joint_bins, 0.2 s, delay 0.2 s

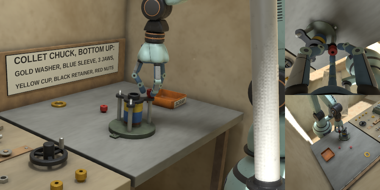R joints -11 -6 125 -2 51 168, 314 63 127, 0 0 -100, -91 -42 -1, 30, tips 0 -23 147, 20 11 147, -20 12 146. Torso joints 192. Base. Camera -307 941 434, 57 -77 -29, -79 -61 6

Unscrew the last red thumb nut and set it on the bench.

128 128 128 128 128 89 13 128 130 128 127 127 128 128 128 128 128 128 128 128
